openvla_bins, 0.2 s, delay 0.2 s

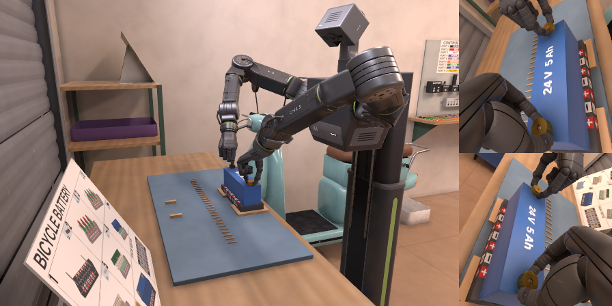R 9 42 1193, 1 96 27, -4 27 -96, 7, tips 13 25 104, 13 53 105, 5 37 55, -8 33 50, -18 33 45. L 67 85 1028, 2 97 25, 77 14 -63, 7, tips 14 -26 104, 13 -54 105, 6 -37 55, -8 -34 50, -18 -34 45. Base. Camera 461, -1 -97 -26

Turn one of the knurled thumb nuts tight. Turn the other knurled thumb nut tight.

127 128 127 127 164 139 0 128 128 128 128 128 128 128 129 127 128 129 127 128 128 128 128 128 129 130 164 139 0 128 128 128 128 128 128 128 127 128 128 127 127 128 128 128 128 128 128
